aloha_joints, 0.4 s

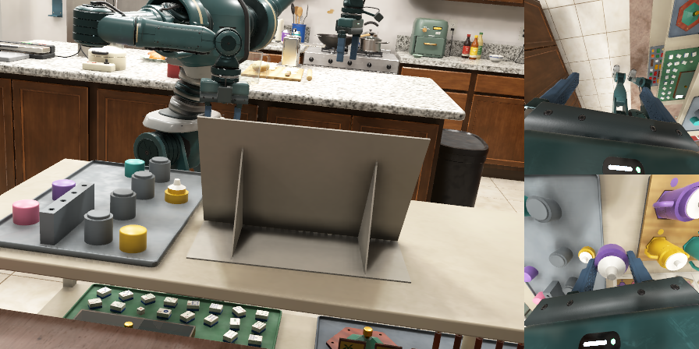R joints 60 91 -62 124 -91 88 -90, 327 -392 167, -1 -1 -100, 84 55 -1, 53. L joints -22 127 34 117 123 -80 42, 372 282 310, 0 0 -100, 0 -100 0, 110. Torso joints 450. Base. Camera 1040 -1583 494, -43 85 -29, 88 47 8
[-0.393, 2.217, 0.588, 2.045, 2.146, -1.395, 0.738, 1.00, 1.042, 1.582, -1.083, 2.166, -1.592, 1.542, -1.564, 0.48, 0.450, 0.000, 0.000, 0.000]

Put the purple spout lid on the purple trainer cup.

[-0.394, 2.216, 0.587, 2.046, 2.145, -1.394, 0.737, 1.00, 1.124, 1.305, -1.084, 2.094, -1.648, 1.673, -1.692, 0.39, 0.451, 0.000, 0.000, 0.000]
